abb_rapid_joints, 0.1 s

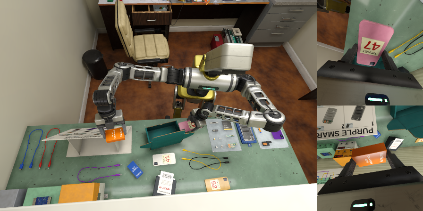R joints 144 71 -115 79 -75 95 -11, 455 -466 350, 39 11 -91, -32 95 -2, 83. L joints 111 9 -104 123 -88 61 46, 276 -60 117, 9 -22 -97, 93 38 0, 71. Torso joints 377. Base. Camera 650 -257 1056, -46 -3 -89, -11 99 3
T_ROB_R: MoveAbsJ [144.3,71.3,-115.5,78.8,-75.1,95.2,-11.0], vmax, fine, tool0;
T_ROB_R: g_MoveTo 83.3;
T_ROB_L: MoveAbsJ [110.5,9.1,-103.6,123.2,-88.5,60.9,46.0], vmax, fine, tool0;
T_ROB_L: g_MoveTo 70.6;
Set_torso [377.1];
Set_base [0.0,0.0,0.0];

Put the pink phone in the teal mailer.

T_ROB_R: g_MoveTo 80.8;
T_ROB_L: MoveAbsJ [109.5,0.2,-101.6,112.8,-85.9,62.1,43.9], vmax, fine, tool0;
T_ROB_L: g_MoveTo 66.6;
Set_base [-0.2,0.1,0.0];
